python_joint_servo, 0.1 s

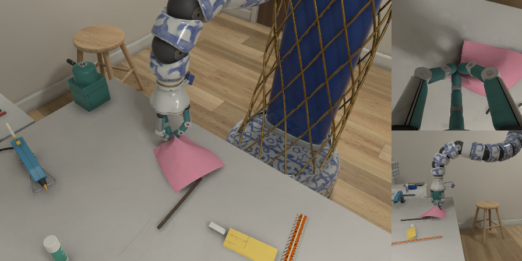R joints 16 7 -28 20 -54 -34 -76, 712 -53 38, 5 -1 -100, 34 94 0, 3, tips 0 -9 145, 9 5 145, -8 4 145. Torso joints 663. Camera 1129 370 618, -56 -46 -69, -64 77 1
arm.servo_j([0.277, 0.120, -0.492, 0.341, -0.940, -0.587, -1.327])
arm.gripper.move(0.003)
arm.move_thumb(0.000, -0.009, 0.145)
arm.move_index(0.009, 0.005, 0.145)
arm.move_middle(-0.008, 0.004, 0.145)
torso.move(0.663)

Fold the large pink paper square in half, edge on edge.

arm.servo_j([0.278, 0.120, -0.492, 0.340, -0.940, -0.588, -1.327])
arm.gripper.move(0.000)
arm.move_thumb(0.000, -0.003, 0.142)
arm.move_index(0.001, 0.001, 0.141)
arm.move_middle(0.000, 0.000, 0.141)
